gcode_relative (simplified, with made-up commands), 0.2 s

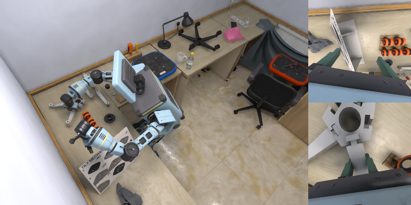R 648 -275 798, -8 -15 -99, -88 48 0, 33. L 571 240 1081, 0 0 -100, 0 -100 0, 110. Base. Camera 483 898 2333, -28 -53 -80, -92 38 7

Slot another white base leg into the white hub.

T1 G91 G1 X0.6 Y0.0 Z-3.6 A0.0 B0.0 C0.0 S0.0
